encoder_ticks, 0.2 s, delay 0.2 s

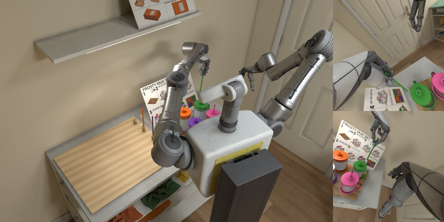R joints -3 145 -31 132 45 -3 89, 489 -466 386, 0 0 -100, 100 0 0, 104, tips 9 -10 133, 25 112 135, 7 113 135, -11 113 131. L joints 105 -7 -69 27 107 -58 -24, 705 -306 376, 2 -3 -100, -26 96 -4, 0, tips 17 -42 134, 26 -58 136, 7 -52 135, -11 -44 67. Torso joints 812. Base. Camera -547 536 1320, 69 -33 -64, -42 -91 1
2015,3703,1692,3545,2557,2017,3066,104,9,-10,133,25,112,135,7,113,135,-11,113,131,3239,1972,1266,2359,3270,1388,1776,0,17,-42,134,26,-58,136,7,-52,135,-11,-44,67,812,0,0,2048

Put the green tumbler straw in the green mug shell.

2017,3704,1689,3544,2558,2020,3064,104,9,-10,133,25,112,135,7,113,135,-11,113,131,3238,2104,1129,2664,3286,1499,1962,0,15,-45,133,26,-56,135,7,-52,135,-11,-44,67,811,0,0,2048
